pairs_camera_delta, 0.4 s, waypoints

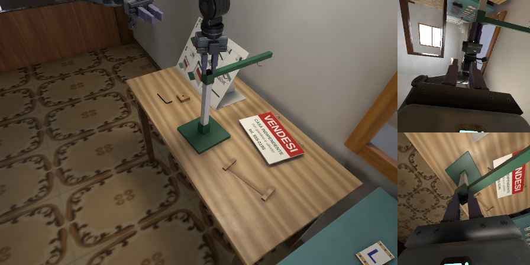R 34 -217 831, -4 68 73, 98 -11 16, 22. L -147 -394 833, 68 61 -40, 73 -48 49, 28. Base. Camera 790, 3 -68 -74

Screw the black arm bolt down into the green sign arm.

R: position x=+0 y=+1 z=+2 rotation rx=+0.2 ry=-5.9 rz=-6.3 grip=-22 | L: position x=+0 y=+0 z=+1 rotation rx=-0.2 ry=+0.3 rz=+0.7 | base forward=+0 left=+0 turn_left=+0.0
